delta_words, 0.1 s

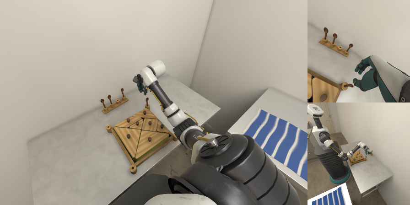R -64 513 581, -1 100 -4, -59 2 81, 19, tips 15 30 125, 23 64 126, 7 64 126, -10 41 63, -22 39 59. Base. Head -40 46. Camera 1530, 0 72 69, 100 0 0

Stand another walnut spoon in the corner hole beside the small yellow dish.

R left 56 up 4 away 27 tipaway 1 ccw 3 open 1t500500500i500500500m500500500r500500502l500500500 B500500500
